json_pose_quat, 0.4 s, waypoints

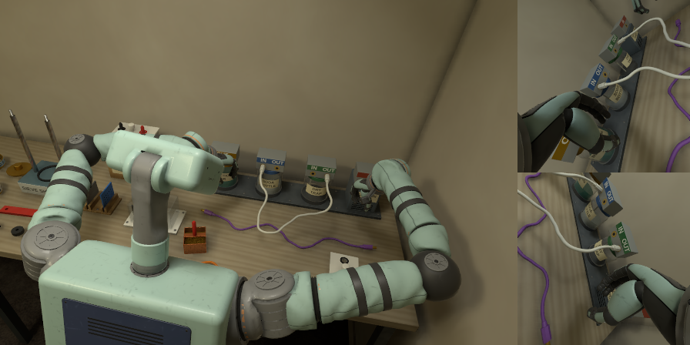R 569 -443 153, 3 -22 -98, 84 54 -10, 30, tips 13 18 105, 20 60 105, 5 61 105. L 577 -19 154, 14 -4 -99, -80 59 -14, 30, tips 12 -18 104, 20 -60 105, 6 -60 105. Base. Camera -234 -238 850, 77 11 -62, 20 -98 7
{"right": {"position": [0.569, -0.443, 0.153], "rotation": [0.064, 0.472, 0.874, -0.091], "gripper": 0.030, "thumb": [0.013, 0.018, 0.105], "index": [0.020, 0.060, 0.105], "middle": [0.005, 0.061, 0.105]}, "left": {"position": [0.577, -0.019, 0.154], "rotation": [0.054, -0.452, 0.889, -0.049], "gripper": 0.030, "thumb": [0.012, -0.018, 0.104], "index": [0.020, -0.060, 0.105], "middle": [0.006, -0.060, 0.105]}, "base": [0.000, 0.000, 0.000]}

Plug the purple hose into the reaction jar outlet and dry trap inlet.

{"right": {"position": [0.541, -0.512, 0.058], "rotation": [0.065, 0.659, 0.749, -0.021], "gripper": 0.029}, "left": {"position": [0.556, 0.051, 0.057], "rotation": [0.063, -0.628, 0.775, 0.019], "thumb": [0.013, -0.017, 0.104]}}
